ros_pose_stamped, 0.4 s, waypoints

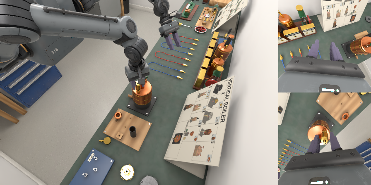R 492 -8 227, 0 0 -100, -65 -76 0, 35. L 565 306 257, 61 -35 -71, -50 -87 0, 38. Base. Camera 701 -378 779, -27 50 -82, 89 45 -2
right_pose: {position: {x: 0.4925, y: -0.0078, z: 0.2274}, orientation: {x: 0.938, y: -0.348, z: 0.000, w: 0.000}}
right_gripper: {position: 0.0349}
left_pose: {position: {x: 0.5654, y: 0.3055, z: 0.2570}, orientation: {x: 0.892, y: -0.240, z: 0.370, w: 0.098}}
left_gripper: {position: 0.0376}
base: {forward: 0.0000, left: 0.0000, turn_left: 0.000}

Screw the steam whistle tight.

right_pose: {position: {x: 0.4923, y: -0.0076, z: 0.2283}, orientation: {x: 0.937, y: -0.349, z: 0.001, w: -0.001}}
right_gripper: {position: 0.0000}
left_pose: {position: {x: 0.5651, y: 0.3056, z: 0.2573}, orientation: {x: 0.892, y: -0.240, z: 0.370, w: 0.098}}
base: {forward: 0.0002, left: -0.0002, turn_left: 0.000}
